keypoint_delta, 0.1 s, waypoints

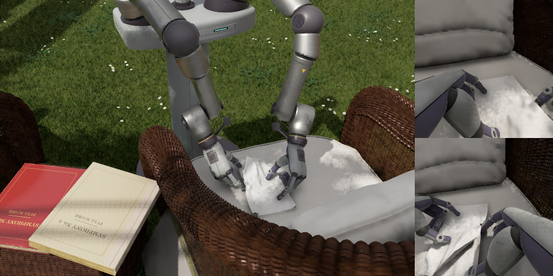R 99 900 923, 61 77 18, 3 21 -98, 44, tips 16 5 137, 27 96 138, 6 36 99, -11 31 88. L 216 912 886, -53 84 -14, -35 -7 93, 44, tips 17 -6 137, 27 -96 138, 6 -36 99, -11 -31 88. Camera 1307, -1 62 78, 100 1 0

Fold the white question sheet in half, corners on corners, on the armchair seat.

R515501499497505492498499500t500500500i501500500m500500500r500500500 L500501500498499504501499495t499499500i500500500m500500499r500500500
